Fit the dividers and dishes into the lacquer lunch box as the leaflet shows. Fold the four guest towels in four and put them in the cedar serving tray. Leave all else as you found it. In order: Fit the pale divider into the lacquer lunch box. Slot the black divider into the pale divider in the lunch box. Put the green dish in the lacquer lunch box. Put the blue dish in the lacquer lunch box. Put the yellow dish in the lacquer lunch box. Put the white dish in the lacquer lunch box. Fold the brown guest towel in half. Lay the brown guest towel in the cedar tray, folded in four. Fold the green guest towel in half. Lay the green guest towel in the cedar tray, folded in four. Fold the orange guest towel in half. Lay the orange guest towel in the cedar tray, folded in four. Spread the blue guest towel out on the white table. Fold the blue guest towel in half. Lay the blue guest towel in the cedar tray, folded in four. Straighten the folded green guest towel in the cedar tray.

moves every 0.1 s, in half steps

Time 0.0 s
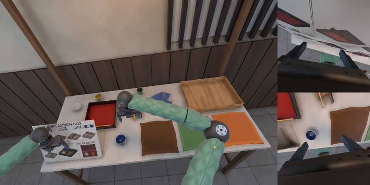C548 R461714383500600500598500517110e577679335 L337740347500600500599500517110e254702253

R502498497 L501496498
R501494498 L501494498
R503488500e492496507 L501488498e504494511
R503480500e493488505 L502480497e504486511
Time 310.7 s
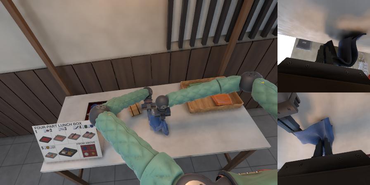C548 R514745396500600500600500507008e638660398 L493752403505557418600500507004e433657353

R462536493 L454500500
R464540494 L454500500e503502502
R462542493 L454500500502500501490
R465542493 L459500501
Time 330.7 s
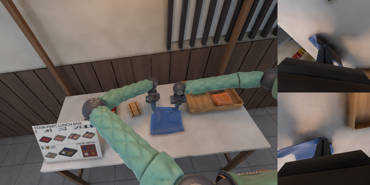C548 R547746425500600499600500507004e666657397 L502744420503588453572531562002e431643353

R498550547 L498550547e552538544
R499550550 L499550550e557538545
R497550549 L500552548e559542544
R498552547 L498552547e559548541
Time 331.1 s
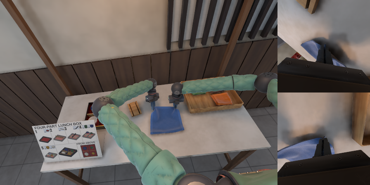C548 R546758436500600499600500507004e661663397 L502756431503588453572531562002e439650360

R500548546 L498548544e560546540
R498536534 L498534534
R500522523 L501524521
R501510508 L500508510
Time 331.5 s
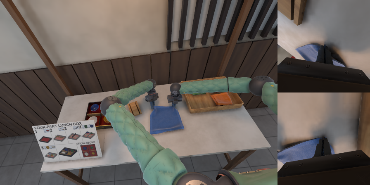C548 R546766444500600500600500507004e656668396 L501765439503588453572531562002e446655365

hold
hold
hold
R506496499500500500510 L500498500500500500510
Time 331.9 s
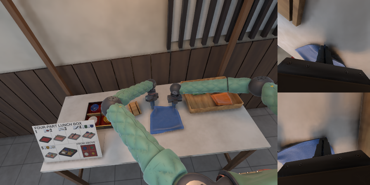C548 R546767444500600500600500507004e656668396 L501765440503588453572530562002e447656365

R507496501500500500523 L497498500500500500512
R508496499 L494496501
R507496498500502500517 L494494501500500500519
R507494498 L494494501
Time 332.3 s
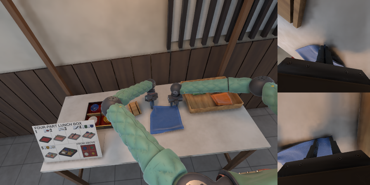C548 R547767444500600500600500507041e657668396 L500765440503588453573530562002e447656365

R507494498 L497494500
L498496499500498500500
R504498498
hold
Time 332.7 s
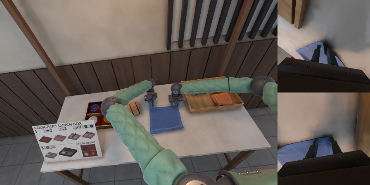C548 R547766444500600500600500506041e657668396 L499765441504588453572530562021e447656365

hold
hold
hold
R504484498 L492484507500502500503
R504470498500500500503 L484472513500502500506
